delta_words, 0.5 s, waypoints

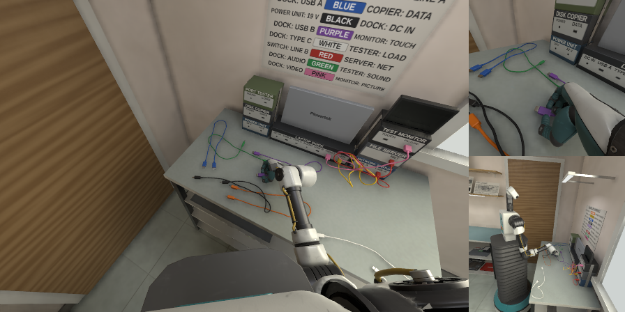R 121 694 439, -49 87 0, 0 0 100, 5, tips 18 32 106, 18 61 107, 6 43 74, -10 40 66, -22 39 60. Base. Head -6 51. Camera 1493, 0 78 62, 100 0 0

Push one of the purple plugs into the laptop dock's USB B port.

R right 0 close 5t502521488i504480488m500500495r500500495l502501495 B500500500
